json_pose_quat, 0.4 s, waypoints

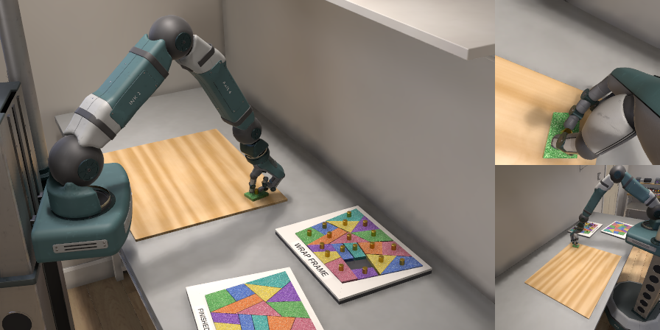R 493 330 24, -33 19 -92, 94 9 -32, 4, tips 21 22 125, 21 43 117, 5 40 64. Base. Camera 302 -1335 985, 8 88 -46, 99 -11 -4
{"arm": {"position": [0.493, 0.330, 0.024], "rotation": [0.189, -0.674, -0.713, 0.044], "gripper": 0.004, "thumb": [0.021, 0.022, 0.125], "index": [0.021, 0.043, 0.117], "middle": [0.005, 0.040, 0.064]}, "base": [0.000, 0.000, 0.000]}

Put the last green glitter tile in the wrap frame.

{"arm": {"position": [0.497, 0.325, 0.027], "rotation": [0.211, -0.716, -0.665, 0.006], "gripper": 0.000, "thumb": [0.021, 0.027, 0.125], "index": [0.021, 0.040, 0.116]}}
